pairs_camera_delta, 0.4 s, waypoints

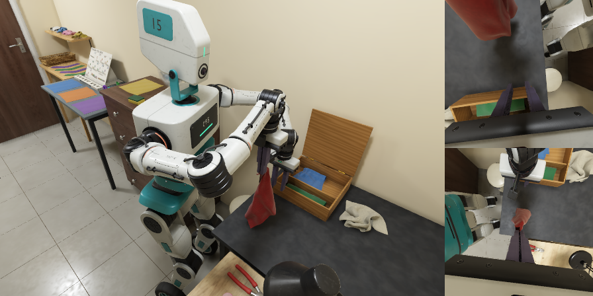R 138 75 875, 0 82 58, 74 39 -55, 2. L 251 168 1124, 0 82 58, -74 -39 55, 34. Base. Camera 883, 0 -82 -58

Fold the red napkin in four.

R: grip=-2 | base forward=+0 left=+0 turn_left=+0.0
